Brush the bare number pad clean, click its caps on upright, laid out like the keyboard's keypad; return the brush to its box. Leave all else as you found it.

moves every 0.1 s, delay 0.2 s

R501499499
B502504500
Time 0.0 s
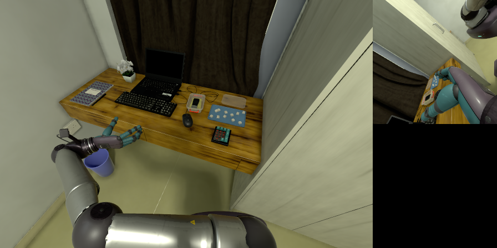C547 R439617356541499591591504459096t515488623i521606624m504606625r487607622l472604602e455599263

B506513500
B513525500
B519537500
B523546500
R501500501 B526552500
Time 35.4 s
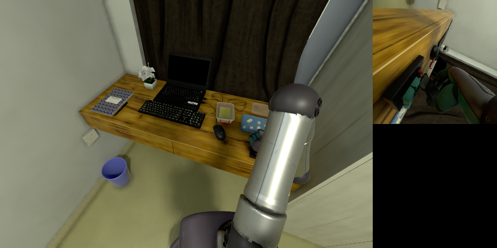C547 R593656367532529590406500534036t517522624i522573626m504572625r488564621l472568610e565560319

R505500513
R505499514
R504497513
R503486509
R503475507
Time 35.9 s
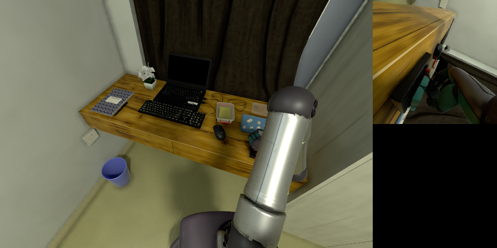C547 R595659371532529590406500533036t516522624i522573626m504572625r488564621l472568610e565562321

R508468508
R513469511
R515473513
R514478511
R510484508
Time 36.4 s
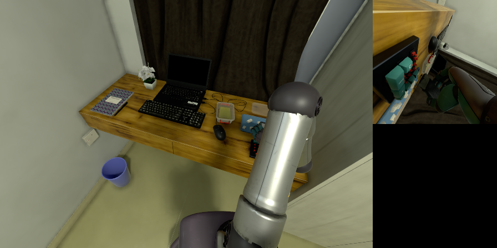C547 R598649376532529590406500533036t516522624i522573626m504572625r488564621l472568610e562556316

R506490505
R502495502
hold
hold
hold
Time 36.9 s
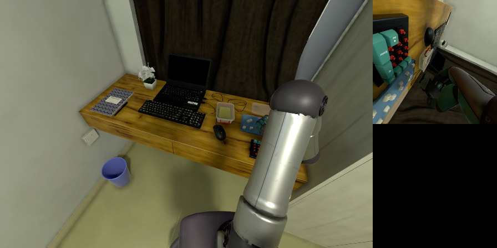C547 R602642380532529590406500533036t516522624i522573626m504572625r488564621l472568610e561554314

hold
R497499502501502499500
R494498506501506497500
R485496515499513493500
R476496523497519488500
R469496530493523485500
R466497533489524484500
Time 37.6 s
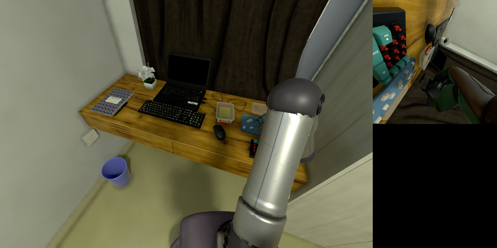C547 R600642383539528588408504540036t516522624i522573626m504572625r488564621l472568610e557552313

R465498535484523487500
R464500536480522491500
R464502536477520497500
R464504536475518503500
R468505534474515508500
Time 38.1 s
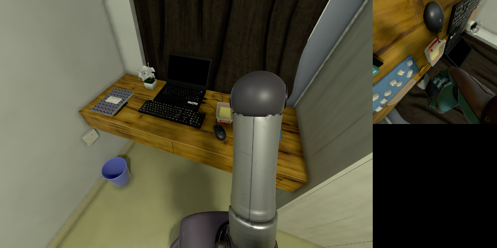C547 R588641397572529563431532565036t516522624i522573626m504572625r488564621l472568610e533545308

R472504533475512512500
R478503530476506517500e557510517
R480504527478498524500e564517520
R480506525480491531500e567526523
R481509525486482539500e577537522
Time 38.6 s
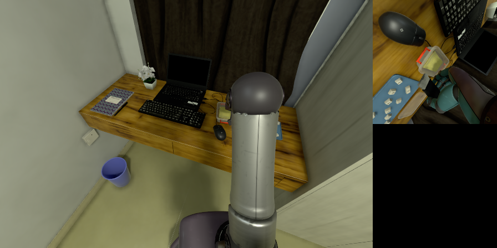C547 R574644412577556529440550562036t516522624i522573626m504572625r488564621l472568610e538548311

R483511525493474546500e588553521
R490508520501475542500
R495504513506482531500
R497502506506491517500t502537486i498476493
hold
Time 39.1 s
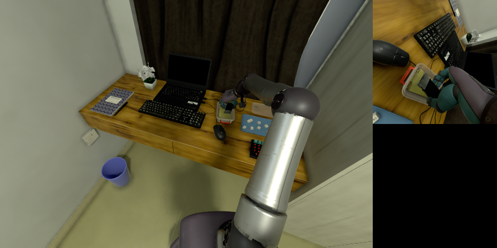C547 R563650423526592528407516532036t516522624i522573626m504572625r488564621l472568610e571565320

hold
R500501499501500501500
hold
hold
hold
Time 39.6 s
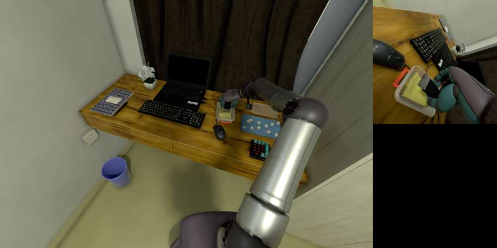C547 R562650425509593535403500525035t516522624i520573625m503572625r488564621l472568610e579571321

R500501499
R500503499
R500508499
R500513500499500500500
R500518500
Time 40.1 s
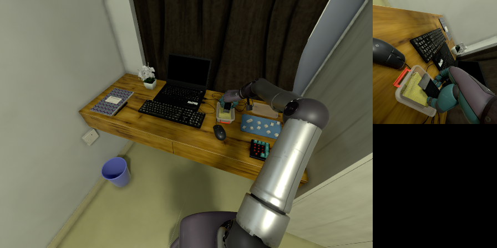C547 R562652425509593535403500525035t516522624i520573625m503572625r488564621l472568610e579571321

R500520500
R500520499
R500518499
R500512499
R499507499
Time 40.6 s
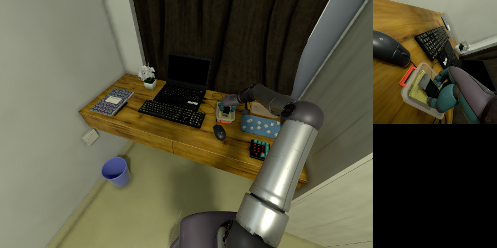C547 R562660425509594534403500525035t516522624i520573625m503572625r488564621l472568610e580575323

hold
hold
R500500499t501537486
hold
hold
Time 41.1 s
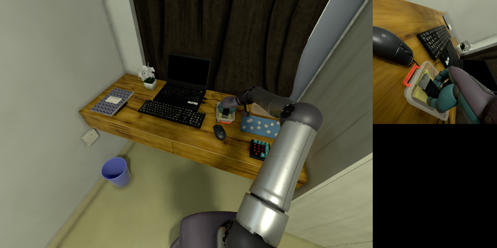C547 R562663425509594534403500525035t516522624i520573625m503572625r488564621l472568610e581577324

hold
Rt501529491i500482495m501489496r500499500
Rt500510498i500494499m500496499r500499500
Rt500499500i500501500m500501500r500501500l500501500
Rt500497500i500503500m500503500r500504500l500504500
Rt500496500i500505500m500505500r500506500l500506500
Rt500494500i500506500m500506500r500512500l500511500
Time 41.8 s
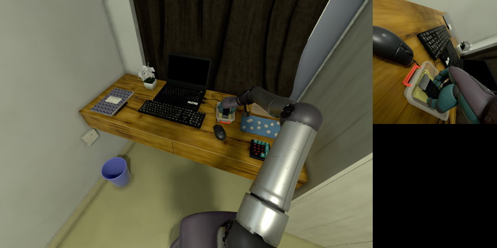C547 R562663425509594534403500525039t515520624i520574626m503574625r487564621l472569610e581577324

Rt500496500i501503500m500503500r500511500l500508500
Rt501498500i501499500m501500500
R500498499t501499500m501499500
R500496499t501500500
R500493499
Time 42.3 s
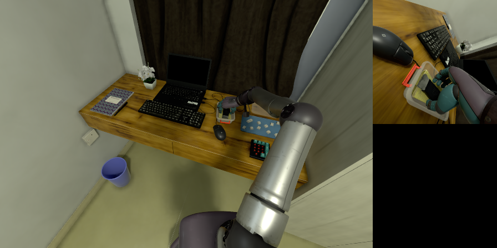C547 R562663425509594534403500525047t515516624i521578626m504578625r487578621l472580610e581577324

R500484497
R499475496
R499467495
R499463495
R499463495
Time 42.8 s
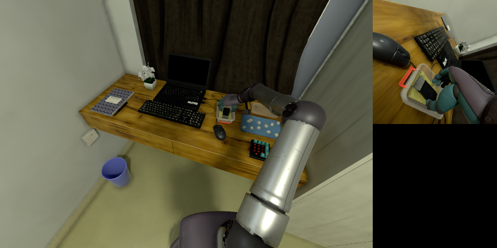C547 R562657424509594534403500525046t515516624i521577626m504577625r487578621l472580610e580574322

R499467495
R499476496
R500485498
R500493499
hold
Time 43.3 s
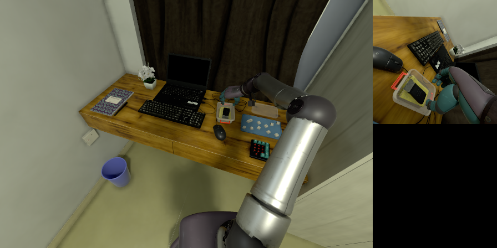C547 R562643423509594534403500525046t515516624i521577626m504577625r487578621l472580610e578567318

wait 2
Rt499497501i499504501m500496499r500499500
Rt500489501i498514501m500480488r500487496l501495500
Rt500479500i496521500m501468468r501470479l504475491
Rt500477498i495521498m502474458r503464455l507460471
Rt500483498i496515497m502487467r503477453l505468456
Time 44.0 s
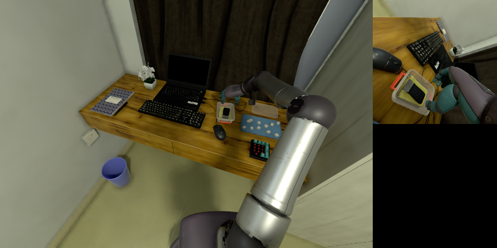C547 R562642423509594534403500525049t515512625i520583627m504570622r487575621l473579610e578566318

Rt500491498r501493472l502486462
Rm500498493l500499479
Rm500500496r500500498
Rr500500498
Rr500500498
